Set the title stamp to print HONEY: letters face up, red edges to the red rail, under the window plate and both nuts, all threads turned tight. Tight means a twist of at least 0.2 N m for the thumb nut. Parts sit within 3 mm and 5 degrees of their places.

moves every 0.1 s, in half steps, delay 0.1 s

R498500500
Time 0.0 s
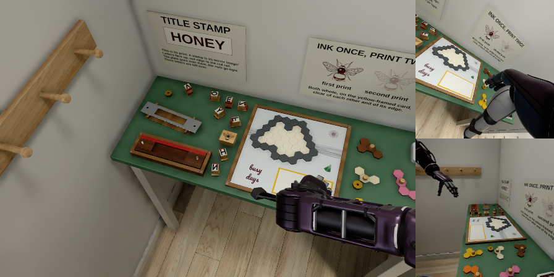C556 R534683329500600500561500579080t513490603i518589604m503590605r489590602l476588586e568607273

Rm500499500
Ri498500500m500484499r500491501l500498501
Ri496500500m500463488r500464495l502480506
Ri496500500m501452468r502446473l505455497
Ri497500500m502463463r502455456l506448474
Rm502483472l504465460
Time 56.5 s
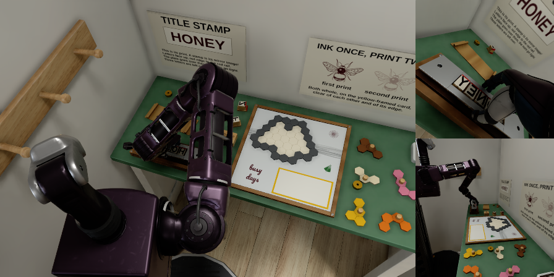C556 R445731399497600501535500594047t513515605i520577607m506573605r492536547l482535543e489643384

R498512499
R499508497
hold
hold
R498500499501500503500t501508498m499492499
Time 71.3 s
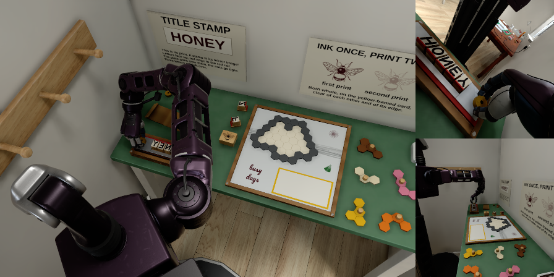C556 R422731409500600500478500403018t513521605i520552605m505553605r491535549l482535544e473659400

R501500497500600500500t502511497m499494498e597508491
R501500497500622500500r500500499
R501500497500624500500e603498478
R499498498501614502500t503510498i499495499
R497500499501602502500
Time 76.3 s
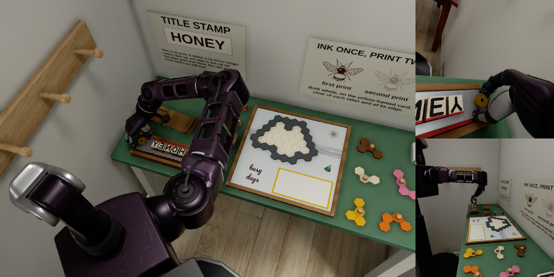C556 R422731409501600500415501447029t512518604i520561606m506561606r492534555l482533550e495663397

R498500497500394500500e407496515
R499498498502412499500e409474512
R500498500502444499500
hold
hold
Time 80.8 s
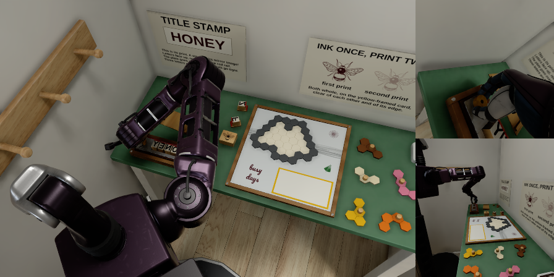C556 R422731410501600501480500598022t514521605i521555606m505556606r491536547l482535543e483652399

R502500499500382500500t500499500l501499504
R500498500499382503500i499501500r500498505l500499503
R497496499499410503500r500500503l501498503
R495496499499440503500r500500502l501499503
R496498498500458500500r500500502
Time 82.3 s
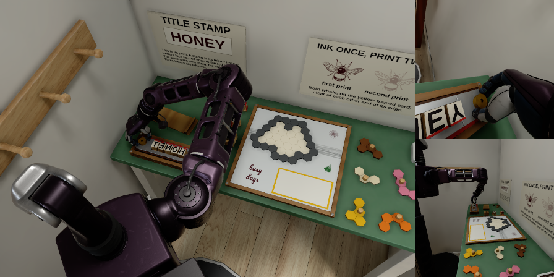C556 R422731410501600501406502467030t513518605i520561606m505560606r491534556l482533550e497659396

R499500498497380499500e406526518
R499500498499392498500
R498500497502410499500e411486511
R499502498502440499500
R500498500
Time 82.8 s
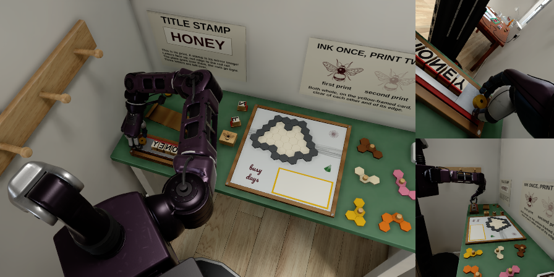C556 R422731409500600500468500405029t513518605i520561606m505560606r491534556l482533550e478664400

hold
hold
hold
R499500498502504499500t500506500i500494500m500494500
R499500498500508500500
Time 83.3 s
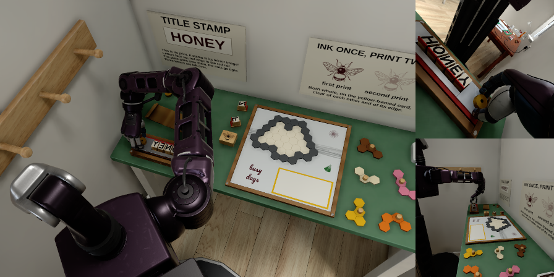C556 R422731410500600500480500402029t513518605i520561606m505560606r491534556l482533550e474662400

R499500498500516500500t500506500i500493500m500494500
R501498497500524500500t500505500i500498500
R501498497500542500500t500504499i500496499m500498499
R499500498501562502500t501508497i499495498m500496498r500500498l500501498e554486496
R501500497503586501500t502510497i499494498m500495498l501500498
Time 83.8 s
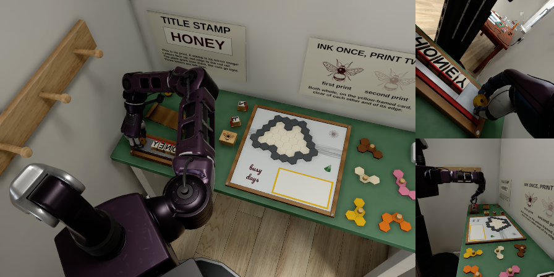C556 R422731410501600500463501407020t512523605i520556606m505555606r491534556l482533550e478662400

R501498497502604499500t503511497i499494498m500495498r500500497
R501498497500616500500l501500498
R501498497501614502500r500500498
R500498496502588503500r500500498l500500498
R498498497499558503500
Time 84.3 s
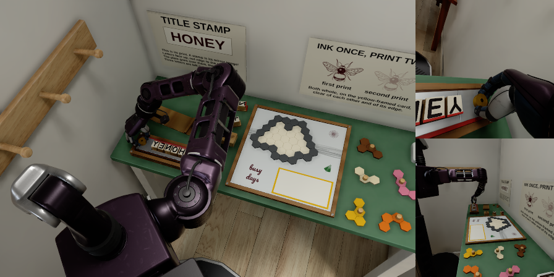C556 R422732410502600501406502465018t512524604i520555605m506554605r491534552l483533547e495656397

R498498497499538503500t504510498i499493499r500500498l500500498
R499498498500534500500
R499498498502532499500r500500498l500501498e474448499
R501498497502532499500e478458499
R500498496500534500500e501486497
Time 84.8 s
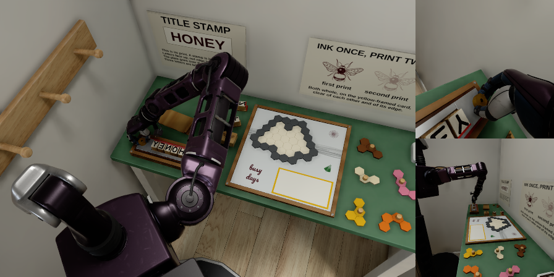C556 R422731410501600500400501503018t513524605i520555606m506554605r492533550l482533545e494647396

R499500494498540501500r500501499l500501499
R500500496500550500500
R499498498502556499500
R499498498502558499500
R499500498500572500500t505510497r500501499
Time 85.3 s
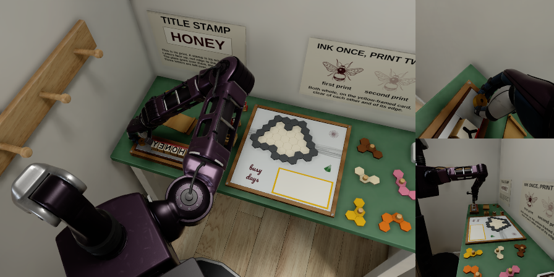C556 R422731409501600500407501537018t512524605i520555606m505554605r492534548l482535543e500653395

R499500498501596502500e486546508
R499500498503614501500
R499498498503620501500e421514523
R496498498502606499500m500497500r500501499
R496498498502590499500
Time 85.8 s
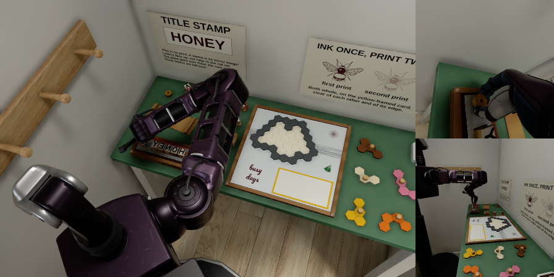C556 R422732409500600500461500592018t513523604i520554606m505553605r492535548l482535543e494662397

R499500498502560499500e423450511
hold
hold
R500498500499502498500
hold
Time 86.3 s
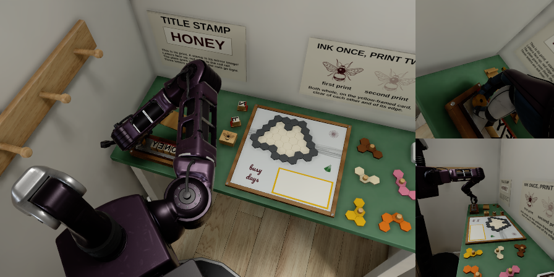C556 R422731409499600501503499600018t513523604i520554606m506553606r492536547l482535543e479656400

R499498498
R499498498499498498500t502507499i499496499m500499500
R499498498499490498500t500502500i500499500e502490499
R499498498500478500500t500498500i500501500m500502500e508480498
R499498498500458500500t500497500i500504500m500504500
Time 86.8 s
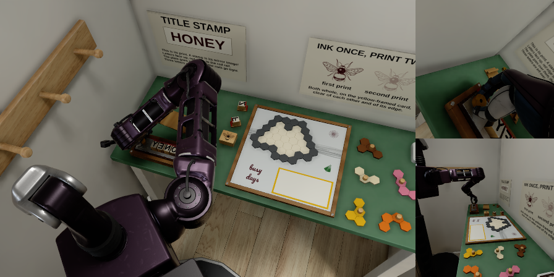C556 R422731410500600500502500600018t514522605i520554606m506553606r492536547l482535543e479655400

R500498496500434500500t500495500i500508500m500508500r500500501l500500501
R501498497499408498500i500506499m500508499r500499503l500500502e593520485
R501500497499390498500t499499499i500503499m500504499l500499503e614538477
R502500499500382500500t499501500r500498505l501498505
R501500497499390503500i500499500m500499500r500500503l500499503
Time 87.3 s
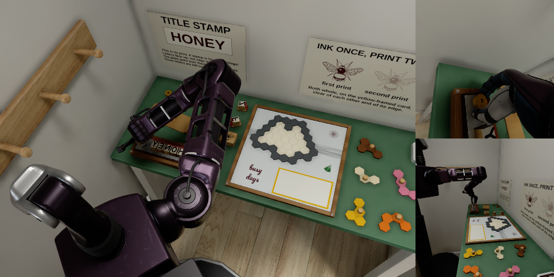C556 R421731409501600500453501588031t513517605i520561606m506561605r492535549l482535544e494656397

R497496499499416503500r500500503l500500503
R497496499501446502500r500500503l500500501
R497498499500462500500r500500502l500500501
R499500498500464500500l500500501
R500498500500466500500r500500501e463458504
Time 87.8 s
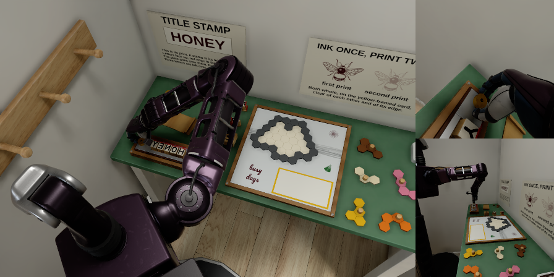C556 R422731409501600501405500533029t513518605i520560605m506560605r492534554l482533549e498649395

R500498500500466500500l501500501e485484502
R499500498499462498500r500499501
R499500498499448498500
R501500497500438500500
R501498497500432500500
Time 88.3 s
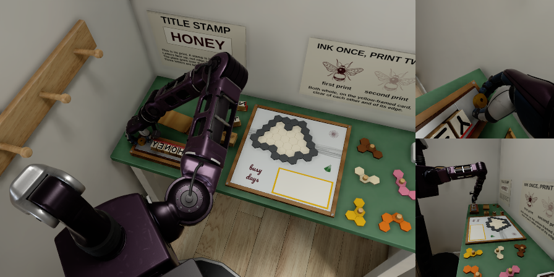C556 R422731410501600501400501506029t513518605i520560605m506560605r492534555l482533550e497650396

R500498496500416500500e478548510
R497498495500396500500
R496498498498384501500
R499500498498380501500e406522518
R499500498500394500500
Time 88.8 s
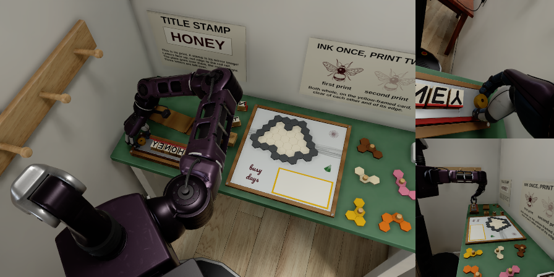C556 R422731410500600501427501432029t513518605i520560605m506560605r492534555l482533550e490663398

R498500497502412499500e413486510
R499502498501444497500
hold
R502500499
R501500497502500499500
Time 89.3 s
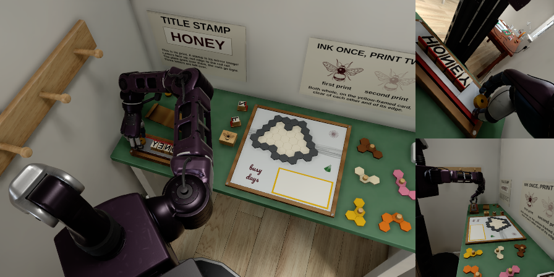C556 R421731410500600500479500402029t513518605i520560605m506560605r492534555l482533550e474663400

hold
Rt500506500i500494500m500495500
R499498498502504499500
R501498497500510500500t500506500i500494500m500495500
R501498497500518500500t500501500i500494500
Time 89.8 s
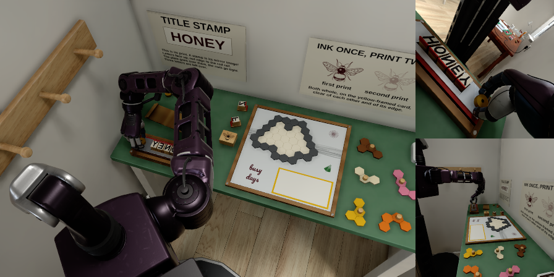C556 R422731410500600500479501402022t513522605i520556606m506557605r492534555l482533550e474662400

R501500497500530500500t500504498i499498499m500498499
R499500498500550500500t501509497i499497498m500496498r500500498l500500499
R499498498501570502500t501510497l500500498e558484496
R499498498503594501500t501507499i499498500r500500497
R499498498503608501500i499497500l500500498
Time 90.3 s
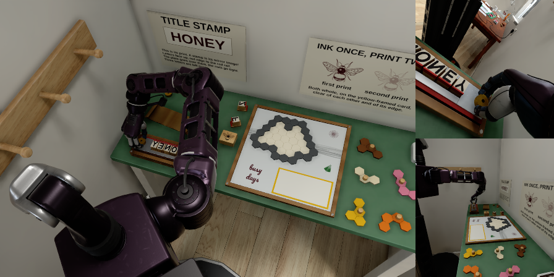C556 R422732409501600500449500414018t512524604i520555605m506557605r492534554l482533549e482662399

R499498498501616502500m499495499r500500498l500500498
R500498500499606503500t501508498i499495499r500500498
R498498501499578503500r500500498l500500498
R497498499501550502500r500500498
R497498499500536500500t500507498i500496499r500500498l501501498
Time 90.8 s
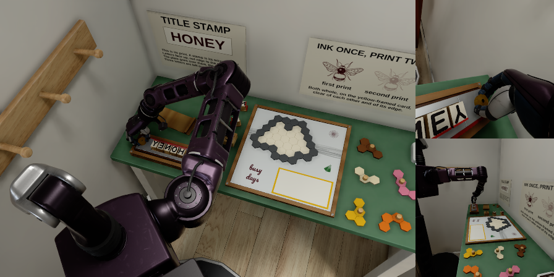C556 R422732409501600500403501476018t513525604i520555606m505557605r492533551l482533546e497654396

R497498499500532500500t500508498r500501498
R500500500500534500500t500506499i500497499m500497499l500501499e474456499
R500498500502534499500e485466497
R500500496500536500500t500507498m500496498r499501500e510500497
R500500496500542500500i499496499r499501499
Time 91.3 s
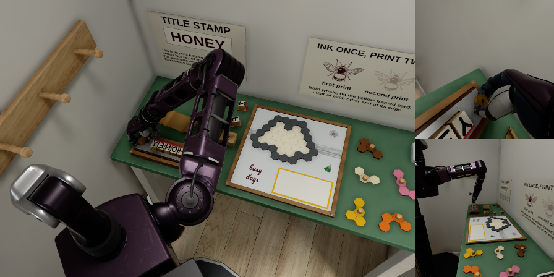C556 R422731409501600501401501510018t513524605i521555605m505557605r492534549l482534544e493644396

R499500498500552500500t500506498i499497499
R501498502502558499500t502506498r500501500
R500498500502564499500t502507498i499497499
R500498500501582502500t501506499
R500498500501602502500t500505499m500496499
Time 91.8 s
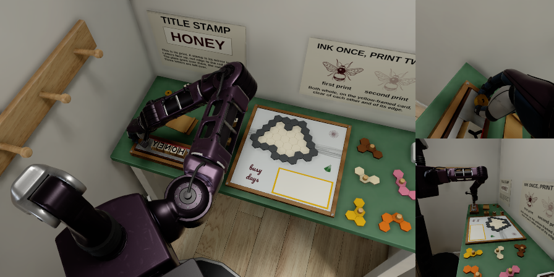C556 R422732409501600500411501545018t512525604i520555605m505557605r491535548l482534544e501656395

R500498500501616502500t500506499m500495499e438520520
R498498501503614501500t500507498i499496499e409496526
R498498501503600501500t500508498r500500499l500500499
R500500500502578499500
R502498499502546499500t501510497l500501499e432452507
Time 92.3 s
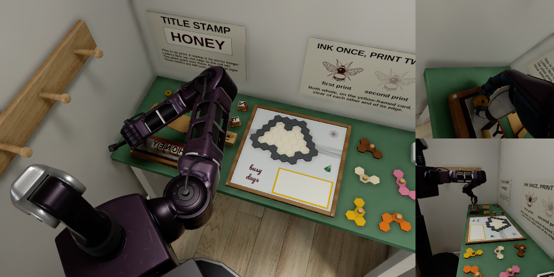C556 R421732409500600500483500599018t512523605i520554605m505556605r492536549l482534544e487661399

R502498499t501508498i500498499
R502498499499504498500t501507499i500498500m500497499
Rt501508498l500500501
Rt501507499
Rt501508498
